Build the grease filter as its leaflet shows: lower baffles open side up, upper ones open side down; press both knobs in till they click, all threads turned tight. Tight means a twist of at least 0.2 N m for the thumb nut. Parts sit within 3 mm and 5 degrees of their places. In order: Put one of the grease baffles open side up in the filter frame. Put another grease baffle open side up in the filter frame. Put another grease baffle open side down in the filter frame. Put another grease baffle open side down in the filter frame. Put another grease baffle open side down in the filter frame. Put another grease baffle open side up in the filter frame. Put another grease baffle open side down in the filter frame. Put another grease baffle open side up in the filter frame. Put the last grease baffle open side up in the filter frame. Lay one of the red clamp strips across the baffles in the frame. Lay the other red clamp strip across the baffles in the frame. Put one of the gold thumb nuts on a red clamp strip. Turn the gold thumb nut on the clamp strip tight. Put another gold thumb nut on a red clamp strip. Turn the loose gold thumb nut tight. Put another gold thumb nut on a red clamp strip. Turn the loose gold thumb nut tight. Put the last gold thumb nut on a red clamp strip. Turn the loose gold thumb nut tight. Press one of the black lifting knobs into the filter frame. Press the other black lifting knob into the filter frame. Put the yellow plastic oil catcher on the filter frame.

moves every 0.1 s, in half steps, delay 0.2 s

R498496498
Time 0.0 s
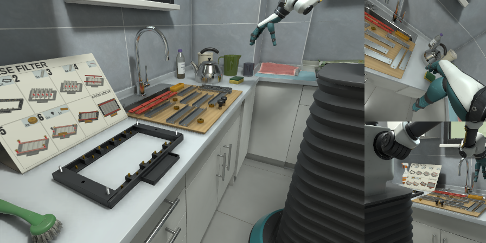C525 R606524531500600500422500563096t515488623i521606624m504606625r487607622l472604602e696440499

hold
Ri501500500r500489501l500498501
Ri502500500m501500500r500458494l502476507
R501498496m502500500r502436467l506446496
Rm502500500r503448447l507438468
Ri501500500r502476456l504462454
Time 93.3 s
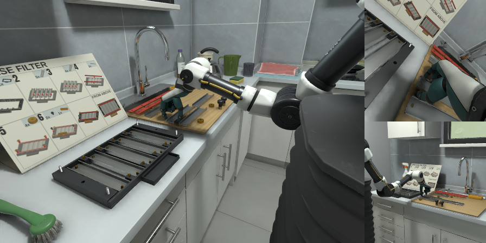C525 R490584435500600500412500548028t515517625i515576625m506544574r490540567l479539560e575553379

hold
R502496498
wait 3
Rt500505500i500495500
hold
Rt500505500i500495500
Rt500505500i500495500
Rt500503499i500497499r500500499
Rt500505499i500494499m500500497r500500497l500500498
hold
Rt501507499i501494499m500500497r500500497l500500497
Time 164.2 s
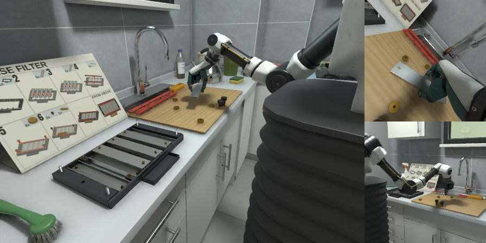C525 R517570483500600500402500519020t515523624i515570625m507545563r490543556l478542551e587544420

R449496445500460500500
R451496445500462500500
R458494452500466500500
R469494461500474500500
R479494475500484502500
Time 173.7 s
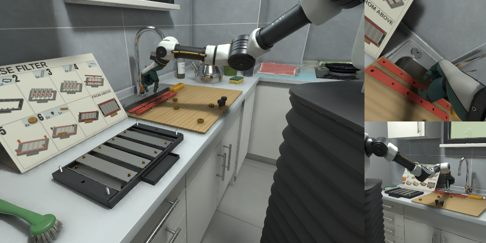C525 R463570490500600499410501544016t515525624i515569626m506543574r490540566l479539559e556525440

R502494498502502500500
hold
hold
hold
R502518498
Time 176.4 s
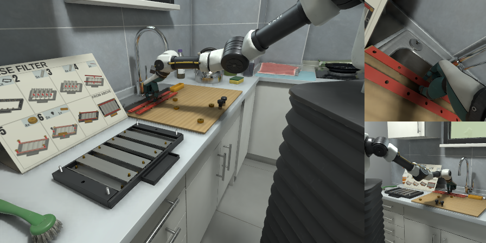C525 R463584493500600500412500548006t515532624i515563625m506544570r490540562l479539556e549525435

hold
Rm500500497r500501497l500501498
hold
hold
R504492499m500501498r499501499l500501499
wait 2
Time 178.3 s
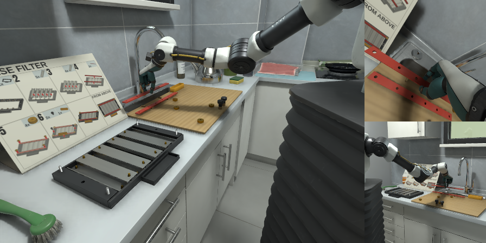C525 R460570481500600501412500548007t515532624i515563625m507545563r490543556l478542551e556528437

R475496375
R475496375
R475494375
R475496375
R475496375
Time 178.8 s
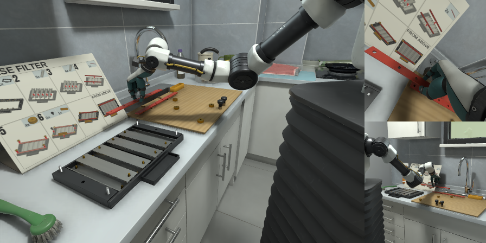C525 R454570452500600500412500548007t515532624i515563625m507545563r490543556l478542551e552539423

R474496377
R475496375
R474496377
R474496377
R476496378
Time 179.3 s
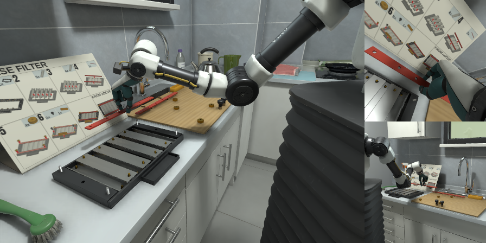C525 R447570423500600500412500548007t515532624i515563625m507545563r490543556l478542551e545544400

R478496382
R481496403
R486494427500498502500
R493496463
R500496486
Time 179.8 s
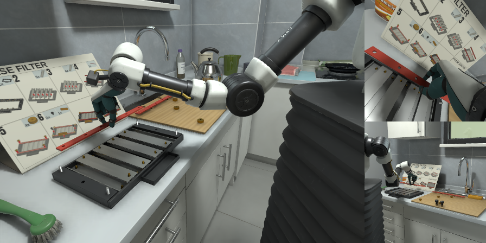C525 R441570395500600500412500548007t515532624i515563625m507545563r490543556l478542551e540543378

R502496498
hold
hold
hold
hold
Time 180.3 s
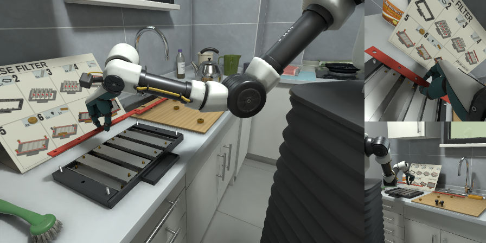C525 R440570390500600500412500547007t515532624i515563625m507545563r490543556l478542551e539542375

R502498498
hold
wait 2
R502512498500502500500
R503528496502502500500
R503538496502502498500
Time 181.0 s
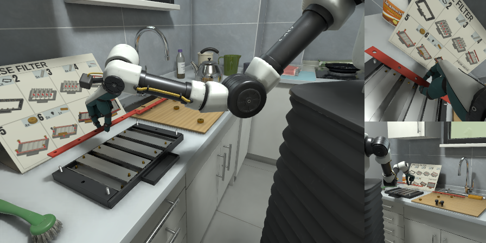C525 R440570390500600500412500547007t515532624i515563625m507545563r490543556l478542551e539542375

R503530496
R502516498
hold
hold
R502496498
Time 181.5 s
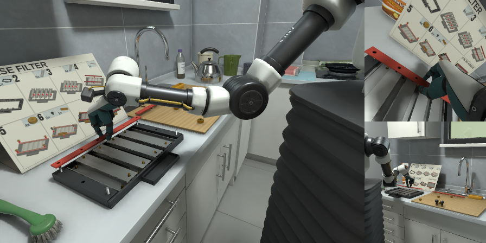C525 R440578390501600501413500548007t515532624i515563625m507545563r490543556l478542551e540543375

hold
R502500498500500502500
R502508500
R504514501500498502500
R504516501
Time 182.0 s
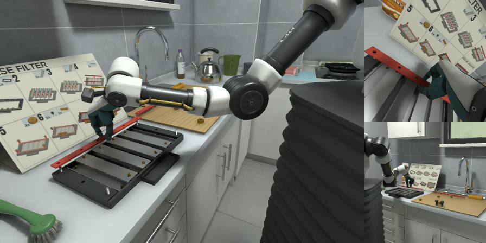C525 R440578390500600501412500548007t515532624i515563625m507545563r490543556l478542551e541543375

R502514498500500502500
R500512498
R502510498
hold
hold
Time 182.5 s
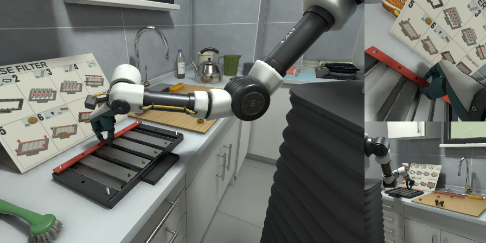C525 R440582390499600500412499548007t515532624i515563625m507545563r490543556l478542551e542544375

Rt502515495i502486496
Rt501505499i501495499
Rt500499500i500501500
Rt500497500i500503500
Ri500504500
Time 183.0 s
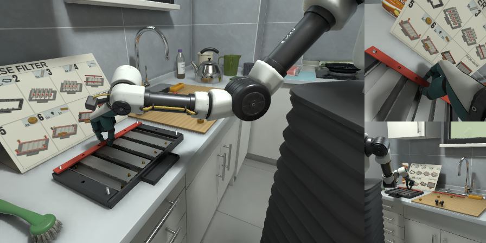C525 R440583390498600501412498548008t515531625i515563625m507545563r490543556l478542551e542544375

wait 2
Ri500503501
R502496498i499504501
R502478498
R502454500i499504501
R507430519t500498500i500499500m500499505r500498504l500498504
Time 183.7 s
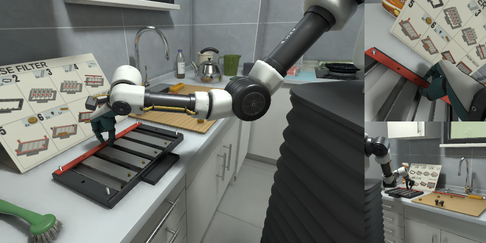C525 R440583390499600501412498548012t515529624i516566625m507545563r490543556l478542551e542544375

R516428543m500498507r500499503l500499503
R528450576m500498505r500498507l501498506
R535476600t500499500m500500505r500500504l501499502
R539492612m500501504r500500504l500500502
R539496612r500500502l500500502
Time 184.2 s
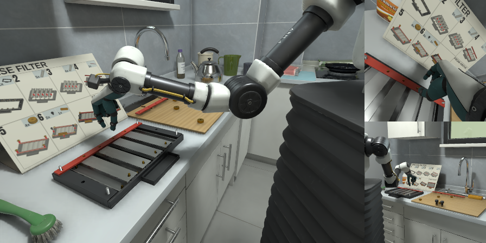C525 R442571398498600501412498548013t515527624i515568625m507543569r490542560l478540554e542544380

R539496612m500500502r500500502
R539496612m500500502r500500502
R539494612r500500502l501500502
R539496612r500499501
R539496612r500499501
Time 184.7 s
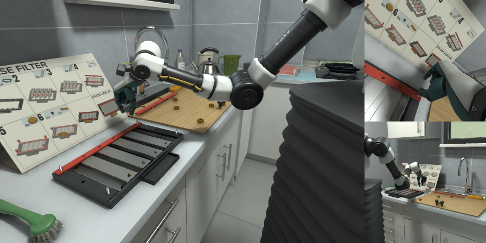C525 R451570425499600500412499548014t515527624i515568625m507543573r490541564l478539558e550546404

R539496612
R539496612
R541496615
R541496615500500498500
R539494612
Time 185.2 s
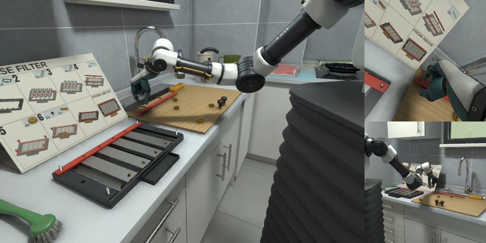C525 R460570452499600500412499548014t515527624i515568625m507543574r490540566l479539559e560540428

R537494610500500500500
R536496604
R531496587
R524494562
R514496530
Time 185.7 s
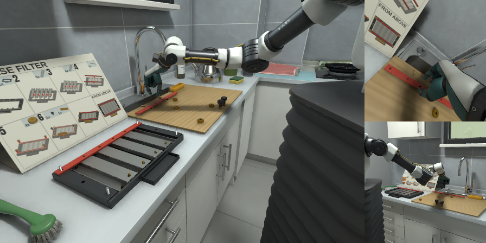C525 R469570479500600500412500548014t515527624i515568625m507543574r490540566l479539559e569527445

hold
R502496498
hold
hold
R500518498t500498500i500501500
R500540498
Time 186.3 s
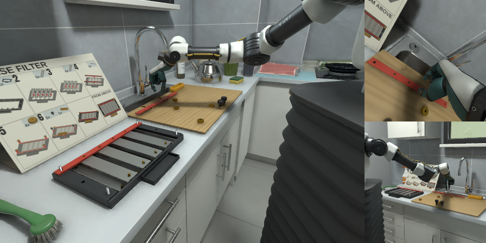C525 R472570487499600500412499548014t515527624i515568625m507543574r490540566l479539559e571523449

R500554498
R500550498500500500500
R503542496
R503530496
R503516496
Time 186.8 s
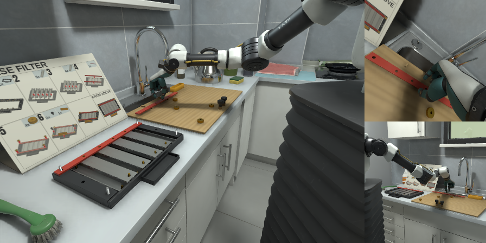C525 R472579488500600500412500548016t515525624i515568625m507543574r490540566l479539559e568527444

hold
hold
hold
Rt500511500i500495500
hold
Rt500505500i500494500
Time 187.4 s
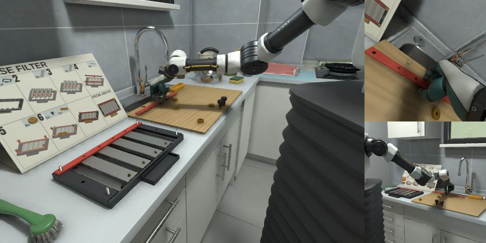C525 R472584487500600500412500548016t515525624i515568625m507543574r490540566l479539559e567529442

Ri500497499
Rt501507497i502490497m500500499r500500499l500500499
Rt502516495i503484495m500500497r500500497l500500497
Rt502521492i503481493
Rt502520493m500500497r500500497
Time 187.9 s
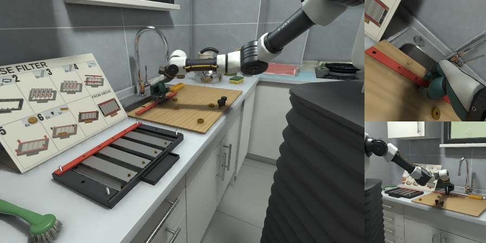C525 R472584487500600500412500548008t515531624i515564625m507543574r490540566l479539559e567529442

Rm500500497r500500497l501501498
Rm500500497l501501498
Rm500500497r500500497l501501498
Rm500500497r500500497l500500498
hold
Rm500500497r500501497l500500498
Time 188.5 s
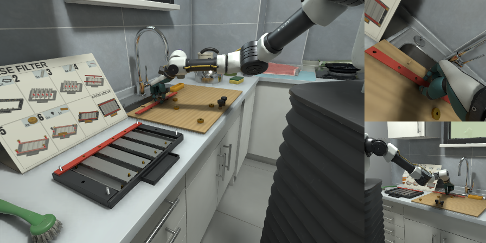C525 R472584487500600500412500548006t515532624i515563625m507543568r490540561l479540555e567530442

hold
R502494498
Rm500501498r499501499l500501499
R502494500
hold
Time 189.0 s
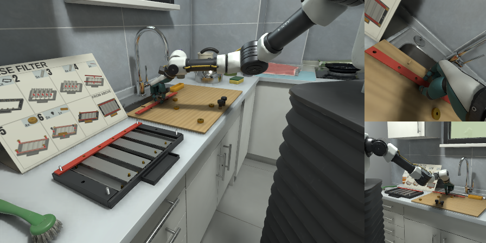C525 R472584487500600500412500548006t515532624i515563625m507544565r490541557l479541552e567530442

Rr500501499
hold
R503492496
R503474496
R503454494
R504430484500502500500
R511420467500504500500
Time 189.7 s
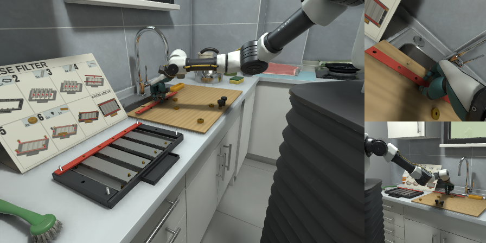C525 R472583488500600500412500548007t515532624i515563625m507545563r490542556l478542551e568529443

R519438432500508500500
R530468401500512498500
R534492382498514498500
R533498377498516500500
R533498377498516500500
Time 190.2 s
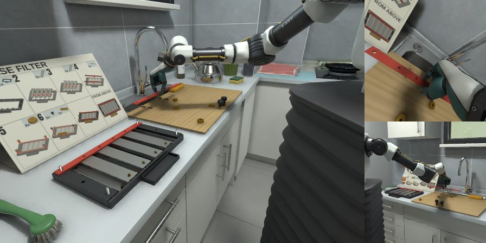C525 R475570477500600501415499552007t515532624i515563625m507545563r490542556l478542551e576523450

R533498377500516500500
R533498379500514500500
R531498377498516500500
R531498379498516498500
R528498383500514498500
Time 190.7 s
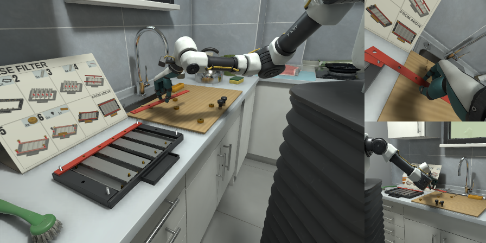C525 R482570448499600501422499562007t515532624i515563625m507545563r490542556l478542551e582536442

R523498404500512498500
R518498430500508498500
R509496461
R504498482
hold
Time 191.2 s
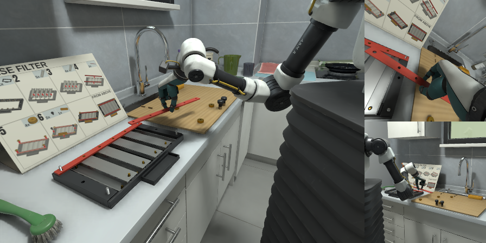C525 R489569424500600500429499571007t515532624i515563625m507545563r490542556l478542551e579555413

hold
hold
hold
hold
R500498498
R500500498
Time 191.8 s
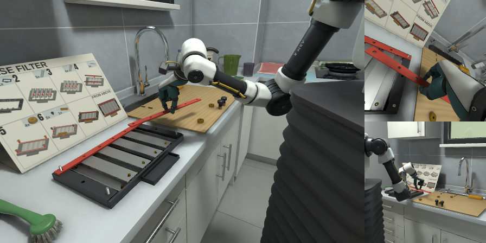C525 R489570422500600500429500571007t515532624i515563625m507545563r490542556l478542551e579556410

hold
R501498496
hold
hold
B500502505
B498507518
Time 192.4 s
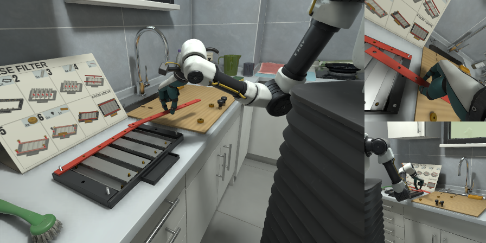C525 R489570422500600500429500571007t515532624i515563625m507545563r490542556l478542551e579556409

B496514535
B495521550
B494526561
B493527565
B493525562
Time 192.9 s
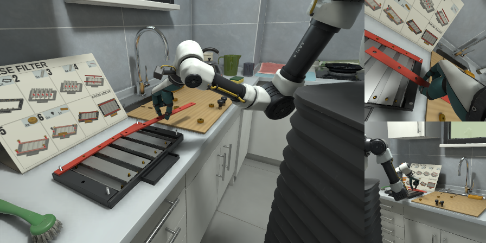C525 R484570407500600500423500564007t515532624i515563625m507545563r490542556l478542551e574557401

B494521552
B496514536
B498507518
hold
hold
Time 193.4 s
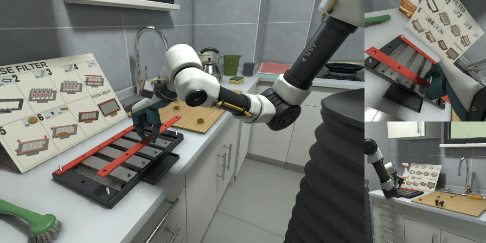C525 R477570370500600501412500548007t515532624i515563625m507545563r490542556l478542551e567556384

R500496498
hold
hold
hold
hold
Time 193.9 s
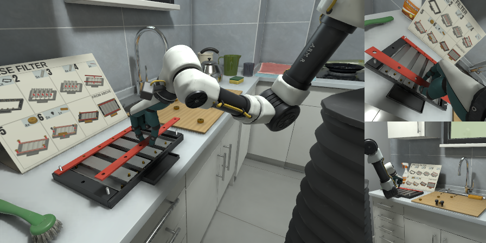C525 R477570370500600500412500547007t515532624i515563625m507545563r490542556l478542551e567556383

hold
R502512500500500502500
R504528501
R506538501502502502500
R504532501502502502500
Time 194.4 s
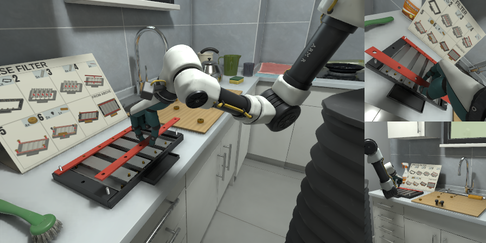C525 R477571370500600500412500547007t515532624i515563625m507545563r490542556l478542551e567556384

R502518500
hold
hold
hold
hold
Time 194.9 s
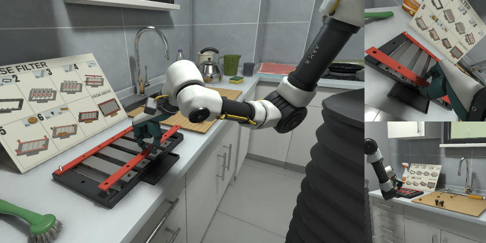C525 R477577370499600501412499548007t515532624i515563625m507545563r490542556l478542551e571557383

R500504498
R501512496498498502500
R503516496
R502514498
R502512498
R502512498
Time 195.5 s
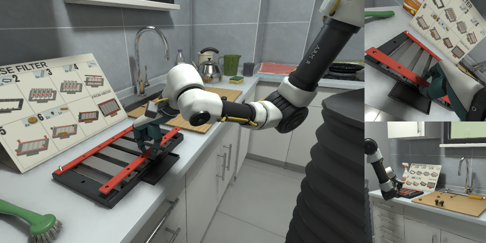C525 R477580370498600500412499547007t515532624i515563625m507545563r490542556l478542551e572558383

R500508498
hold
hold
R502486500
R502474500
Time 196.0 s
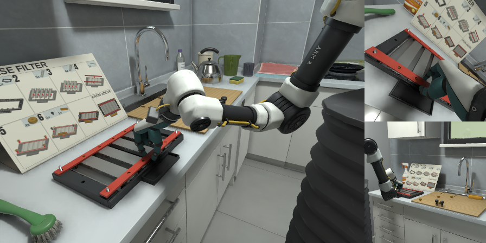C525 R477582370498600500412498547007t515532624i515563625m507545563r490542556l478542551e573558383

R500466498
R501470496
R501478496
hold
hold
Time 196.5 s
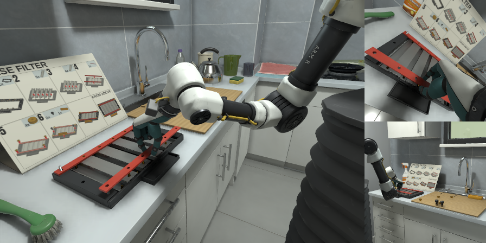C525 R477578370498600500412498547007t515532624i515563625m507545563r490542556l478542551e572557384

hold
hold
hold
R502496500
hold
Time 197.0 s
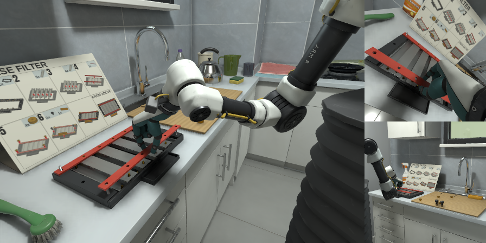C525 R477577370498600500412498547007t515532624i515563625m507545563r490542556l478542551e571557384

hold
hold
R500506498502502498500
R501514496504502499500
R501518496
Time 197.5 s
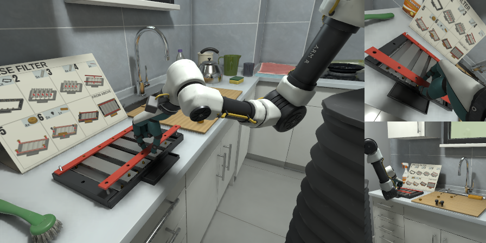C525 R477577370498600500412498547007t515532624i515563625m507545563r490542556l478542551e571557384

R502516498
R502514500
R502514498
R500508498
hold
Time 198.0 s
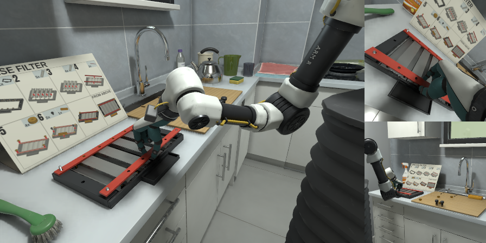C525 R477581370499600501412498548007t515532624i515563625m507545563r490542556l478542551e573558382

hold
Rt502514496i502486496
Rt501505499i501495499
Rt500499500i500501500
Rt500497500i500503500
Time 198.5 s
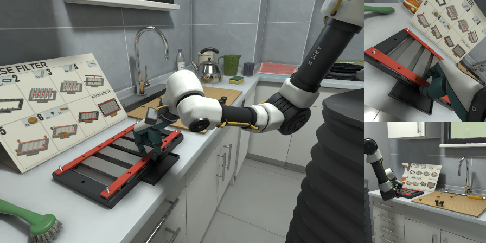C525 R477582370499600501412498548007t515532624i515563625m507545563r490542556l478542551e573558382

hold
hold
R502494498t500499500i500499500
R502478498i500499500
R502460498t500498500m500499502r500499502l500499502
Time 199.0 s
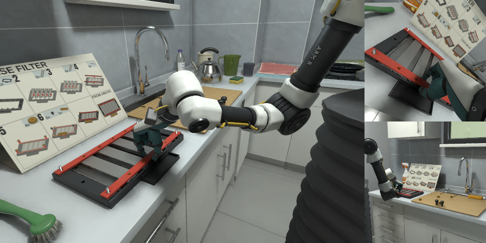C525 R477583370499600501412498548012t515529624i515567625m507545563r490542556l478542551e573558382

R500450498m500499503
R500454498i500501500m499500506r500499504
R500470498m499500505l501498503
Rr500499506l501497503
R502494498t501499500m500500502l501499505
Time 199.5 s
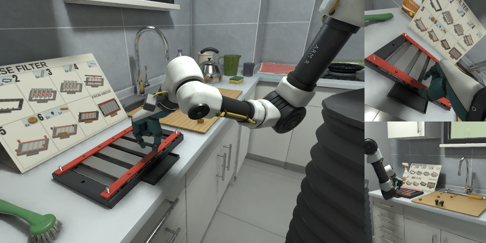C525 R477575370499600501412498548013t514527624i515567625m507544567r490541559l478540553e570557383

Rm500500502r500499505l500501503
Rm500500502r500500502l500501503
Rt500499500i500502500m500500502
Rt499491502i500511502m499500513
Rt499477502i503524502m498513537
